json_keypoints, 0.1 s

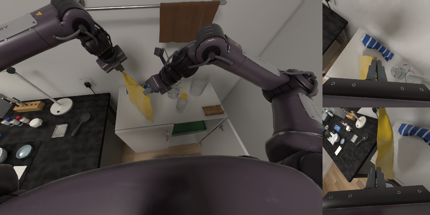R 439 19 682, 19 63 -76, 64 -66 -38, 2. L 610 144 682, 49 -7 -87, 44 -84 31, 2. Base. Camera 126 -8 1039, 53 -6 -84, -11 -99 0
{"right": {"points": [416.5, -56.6, 773.1, 432.4, 25.8, 686.5, 446.5, 11.3, 678.1]}, "left": {"points": [551.7, 152.1, 786.4, 614.9, 134.4, 685.3, 605.3, 152.8, 678.4]}, "base": [0.0, 0.0, 0.000]}

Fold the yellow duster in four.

{"right": {"points": [408.5, -49.7, 769.5, 424.5, 33.2, 683.6, 436.0, 19.1, 674.5]}, "left": {"points": [554.6, 137.2, 783.8, 614.7, 120.7, 680.7, 607.5, 138.7, 675.6]}, "base": [0.1, 0.0, 0.000]}
